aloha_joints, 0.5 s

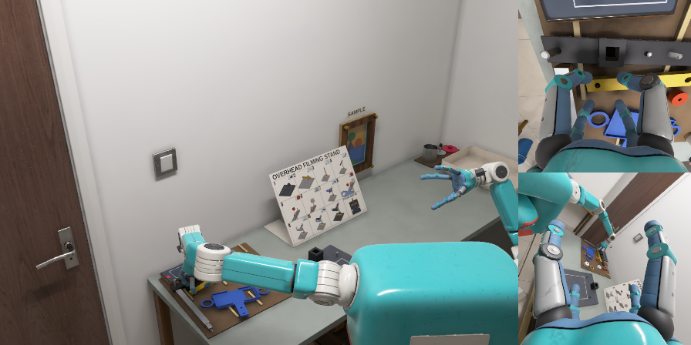R joints 54 33 -2 105 125 -80 58, 391 -106 405, -28 96 -7, 96 28 1, 126, tips 0 -73 123, 72 0 123, 0 72 123, -72 0 123. L joints 39 94 -57 71 -74 66 -23, 396 676 42, 8 -1 -100, 99 -15 8, 50, tips 0 32 123, 32 0 123, 0 -32 123, -32 0 123. Torso joints 364. Base. Camera -1064 450 1253, 88 0 -47, -1 -100 -3
[0.680, 1.633, -0.996, 1.234, -1.292, 1.154, -0.405, 0.40, 0.000, 0.032, 0.123, 0.032, 0.000, 0.123, 0.000, -0.032, 0.123, -0.032, 0.000, 0.123, 0.940, 0.576, -0.033, 1.828, 2.175, -1.396, 1.012, 1.00, 0.000, -0.073, 0.123, 0.072, 0.000, 0.123, 0.000, 0.072, 0.123, -0.072, 0.000, 0.123, 0.364, 0.000, 0.000, 0.000]

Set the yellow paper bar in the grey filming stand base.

[0.658, 1.602, -1.005, 1.215, -1.299, 1.118, -0.411, 0.40, 0.000, 0.032, 0.124, 0.032, 0.000, 0.124, 0.000, -0.032, 0.124, -0.032, 0.000, 0.124, 0.941, 0.576, -0.033, 1.828, 2.175, -1.396, 1.012, 1.00, 0.000, -0.073, 0.123, 0.072, 0.000, 0.123, 0.000, 0.072, 0.123, -0.072, 0.000, 0.123, 0.364, 0.000, 0.000, 0.000]
